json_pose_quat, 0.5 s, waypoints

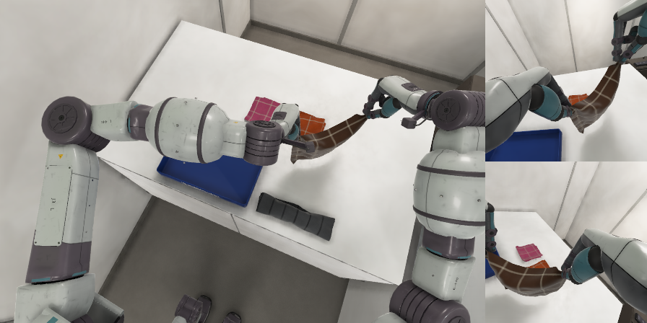R 929 -197 1152, -3 22 -97, 79 60 12, 0, tips 18 48 153, 25 62 154, 9 56 78. L 790 -31 1110, 17 -28 -94, -94 -33 -7, 0, tips 21 -47 154, 27 -64 155, 9 -56 78. Base. Camera 404 -83 1847, 30 20 -93, 45 -89 -4
{"right": {"position": [0.929, -0.197, 1.152], "rotation": [0.063, -0.434, -0.894, -0.095], "gripper": 0.000, "thumb": [0.018, 0.048, 0.153], "index": [0.025, 0.062, 0.154], "middle": [0.009, 0.056, 0.078]}, "left": {"position": [0.790, -0.031, 1.110], "rotation": [0.068, 0.802, -0.573, 0.153], "gripper": 0.000, "thumb": [0.021, -0.047, 0.154], "index": [0.027, -0.064, 0.155], "middle": [0.009, -0.056, 0.078]}, "base": [0.000, 0.000, 0.000]}

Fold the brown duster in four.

{"right": {"position": [0.946, -0.216, 1.124], "rotation": [0.053, -0.479, -0.873, -0.081], "thumb": [0.023, 0.062, 0.149], "index": [0.027, 0.050, 0.150], "middle": [0.009, 0.056, 0.079]}, "left": {"position": [0.797, -0.042, 1.118], "rotation": [0.019, 0.830, -0.547, 0.110], "thumb": [0.023, -0.065, 0.149], "index": [0.028, -0.048, 0.149]}}
